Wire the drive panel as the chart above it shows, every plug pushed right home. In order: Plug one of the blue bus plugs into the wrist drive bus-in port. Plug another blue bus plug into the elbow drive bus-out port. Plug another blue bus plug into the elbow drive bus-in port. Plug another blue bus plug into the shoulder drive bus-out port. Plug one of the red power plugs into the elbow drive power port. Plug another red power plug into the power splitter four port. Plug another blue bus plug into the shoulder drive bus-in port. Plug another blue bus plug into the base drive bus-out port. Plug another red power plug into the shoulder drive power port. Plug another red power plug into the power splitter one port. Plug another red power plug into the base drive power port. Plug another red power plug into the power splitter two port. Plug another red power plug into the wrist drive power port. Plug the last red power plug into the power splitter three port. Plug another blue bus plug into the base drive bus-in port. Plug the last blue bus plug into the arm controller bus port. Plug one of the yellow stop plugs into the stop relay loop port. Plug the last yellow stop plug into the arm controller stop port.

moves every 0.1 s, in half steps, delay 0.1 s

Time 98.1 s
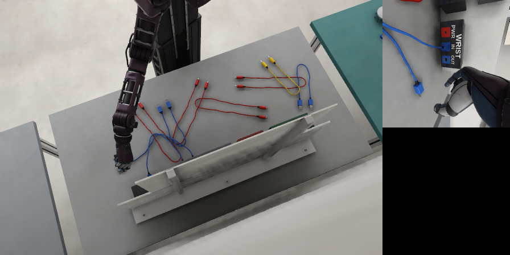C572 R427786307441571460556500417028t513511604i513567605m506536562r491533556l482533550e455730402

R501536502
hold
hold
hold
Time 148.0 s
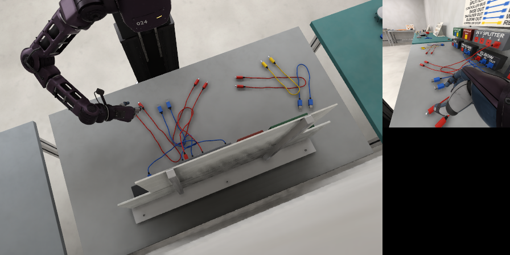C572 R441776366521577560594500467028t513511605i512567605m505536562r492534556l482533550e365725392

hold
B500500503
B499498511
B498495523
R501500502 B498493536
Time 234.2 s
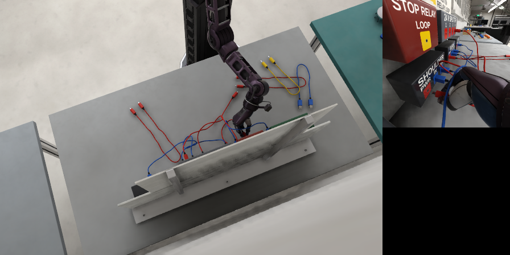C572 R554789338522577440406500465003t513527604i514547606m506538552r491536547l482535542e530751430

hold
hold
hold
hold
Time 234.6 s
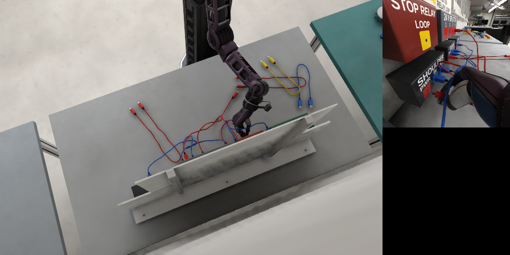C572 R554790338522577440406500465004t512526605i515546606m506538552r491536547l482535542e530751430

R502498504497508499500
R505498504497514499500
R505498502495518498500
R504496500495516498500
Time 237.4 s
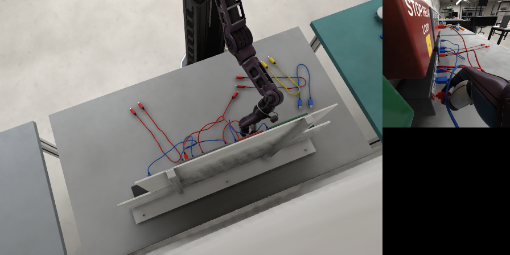C572 R556788332505577436401510504000t505530603i513548607m506538552r491536547l482535542e548738417

R513498482501508493500
R512498485500502496500
hold
R508498494499494503500
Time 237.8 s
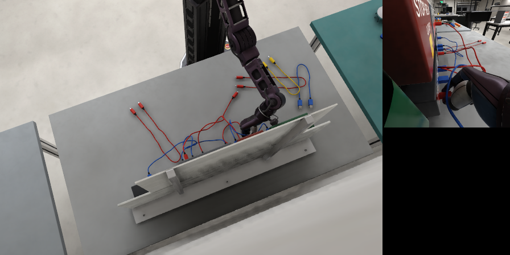C572 R557788331505577436401513508000t504532602i513549607m506538552r491536547l482535542e549735414

R503500501497484511500
R502500508494478514500
R499500512494478514500
R499498512497484511500
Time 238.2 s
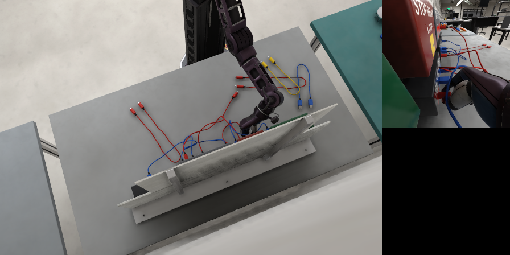C572 R557789331506576435400507498000t506531603i513548607m506538552r491536547l482535542e547739418

R500498509498492505500i507465481
hold
hold
R500496504t509529487
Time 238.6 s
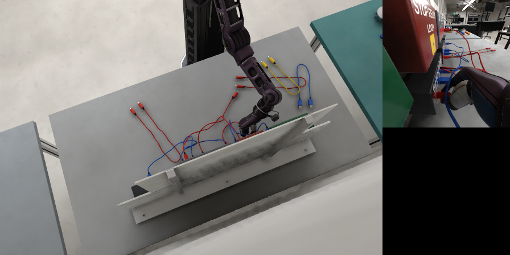C572 R557789332507575434400503493001t508529604i514548607m506538552r491536547l482535542e545742420

hold
hold
hold
Rt509531486i507466481
R501498506t508525490i505473486m500499501r500499501l500500501
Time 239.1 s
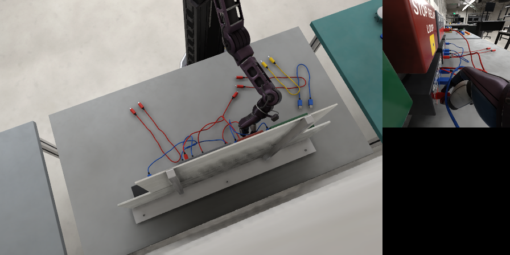C572 R556788332507575435400503493001t507529604i514547607m506538552r491536547l482535542e544742420

R502498508t506506498i501496498m500499505r500498503l501499504
R500498509t505488500i499515499m499500507r500499505l501497505
Rt505483500i499520499m499501507r500498507l500499504
Rt504481500i498522498m500500505
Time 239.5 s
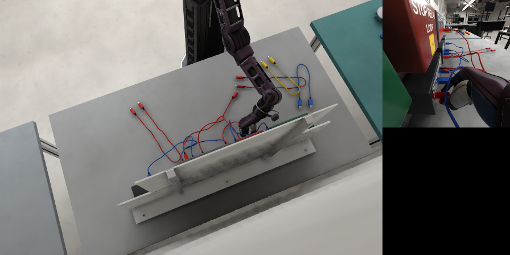C572 R556789332507575435400503493007t511525604i514552606m505537558r491535551l482533546e544743421

Rt502484499i499512499m500500502l500500501
Rt502489499i500503500m500499502l500500501
Rt501494499r500500501l500500501
R497490513t501497500i500498500l500500501
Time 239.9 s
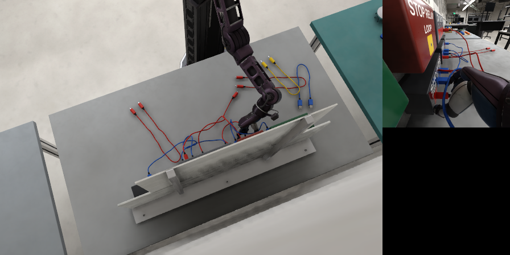C572 R556788333507575435400503493033t513508604i512569605m505537561r491533555l482533548e544743421

R491478527t500500501i500499500l501500501
R485464546500498500500t499502501
R482456556t499505501l501500501e489540571
R479460560500488500500t499506500e495540583
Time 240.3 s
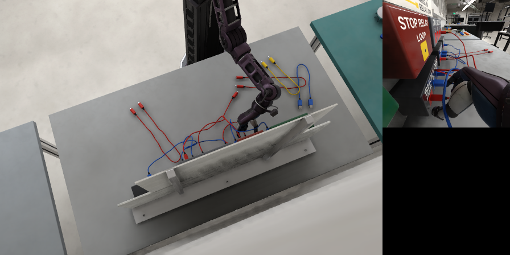C572 R554784338508575435400503492034t514506604i513567605m505537562r491533556l482533549e541749430

R479468556500474500500e485538586
R478474549498460501500e457536578
R477476548498450501500
R477480548499444503500e403524556
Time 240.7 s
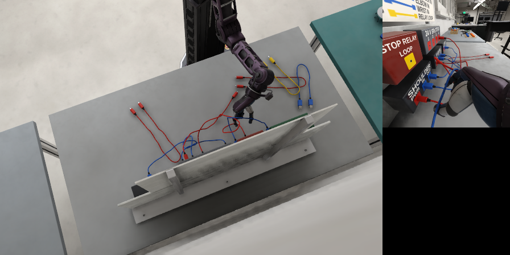C572 R551778348518576437403504477028t513511604i513567605m505537562r491533556l482533549e537754442

R480482548499440503500e380514543
R485488546501440502500e375502532
R486492543500438500500
R488496538500438500500
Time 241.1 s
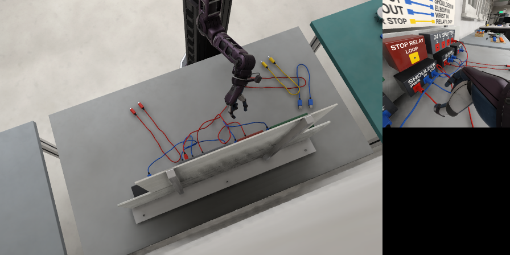C572 R548775357539576448419502441028t513511604i513567605m505537562r491533556l482533550e517758452

R489498535500440500500
R490500534500440500500
R490500534500440500500
R491502531500438500500e377428466
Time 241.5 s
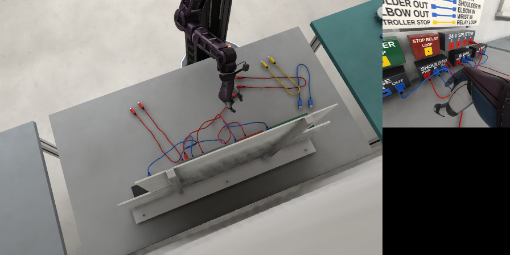C572 R546774366558576471454501411028t513511604i513567605m505537562r491533556l482533550e488750454

R492506529500438500500e385414451
R493508526501440502500
R494508523501442502500
R495510521500446500500
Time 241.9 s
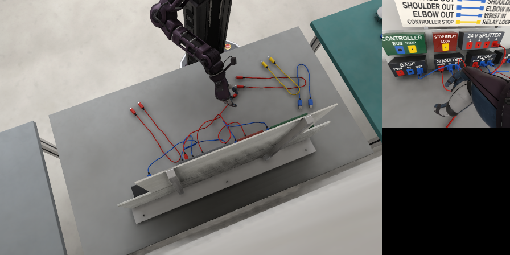C572 R545775372564577493489501401028t513511604i513567605m505537562r491533556l482533550e472737447

R496510518500450500500
R497510515500456500500
R499510512500462500500
R500508509500468500500
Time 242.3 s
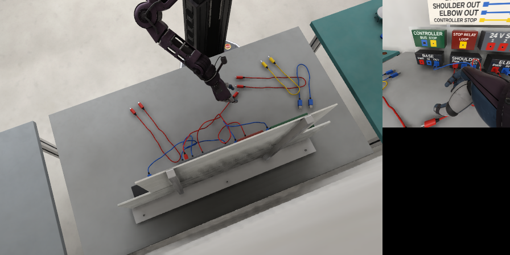C572 R544777378561577518527500404028t513511604i513567605m505537562r491533556l482533550e462713426

R499506507501472502500
R499506507501476502500
R496504506498478501500
R497506508498474501500
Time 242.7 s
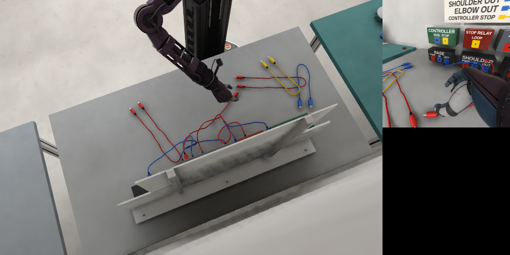C572 R544779379557577529545500411028t513511604i513567605m505537562r491533556l482533550e468699411

R498512514500466500500
R499516516501460502500
R501524520501454502500
R503530519499454503500
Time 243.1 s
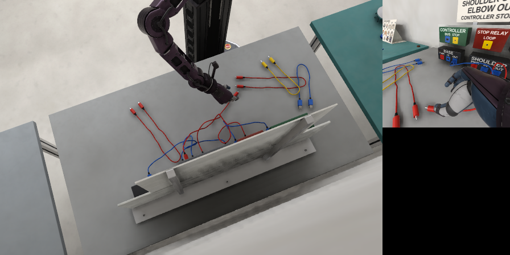C572 R543781382549577540564499423028t513511604i513567605m505537562r491533556l482533550e473699406

R505540515501468502500
R505540511501484502500
R504526507
R503508505498498501500
